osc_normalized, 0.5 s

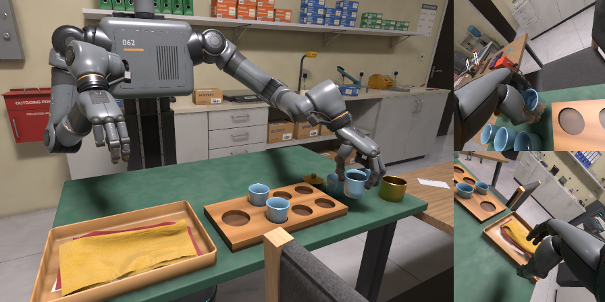R 434 -151 179, 0 0 -100, 99 17 0, 61, tips 17 8 124, 27 85 125, 6 86 125, -13 40 67. L 633 392 92, 0 1 -100, -87 -49 -1, 45, tips 17 -16 124, 26 -78 125, 6 -78 125, -13 -43 58. Base. Camera 1052 -159 381, -86 39 -34, 42 91 1

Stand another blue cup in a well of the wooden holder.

[0.000, 0.000, 0.000, 0.000, 0.000, 0.000, -0.28, 0.000, 0.000, 0.000, 0.000, 0.000, 0.000, 0.000, 0.000, 0.000, 0.000, 0.000, 0.000, -0.073, -0.452, -0.002, 0.000, 0.000, 0.000, 0.36, 0.000, 0.000, 0.000, 0.000, 0.000, 0.000, 0.000, 0.000, 0.000, 0.000, 0.000, 0.000, 0.000, 0.000, 0.000]
